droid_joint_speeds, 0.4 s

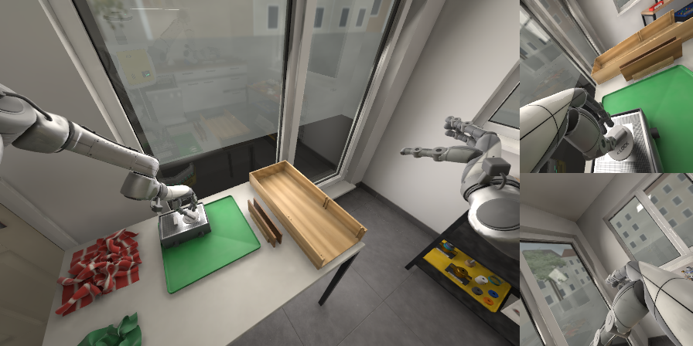R joints -14 131 -23 144 -27 -80 -146, 526 -394 513, 94 29 -17, 34 -87 37, 104, tips 9 -10 133, 25 112 135, 7 113 135, -11 113 131. L joints 99 55 -139 88 -144 -10 -105, 636 292 115, 1 -3 -100, -75 67 -3, 14, tips 16 -33 133, 25 -65 136, 6 -59 133, -11 -46 60. Torso joints 791. Base. Camera 142 0 720, 77 0 -64, 0 -100 0

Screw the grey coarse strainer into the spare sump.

[0.00, 0.01, 0.01, 0.00, 0.01, 0.01, 0.00, 0.00, 0.000, 0.000, 0.000, 0.000, 0.000, 0.000, 0.000, 0.000, 0.000, 0.000, 0.000, 0.000, 0.14, 0.60, 0.40, 0.89, 0.41, 1.22, 0.00, 0.57, -0.005, 0.026, -0.001, 0.002, -0.030, -0.001, 0.000, -0.040, 0.005, 0.000, 0.006, 0.024, -0.004, 0.000, 0.000, 0.000]
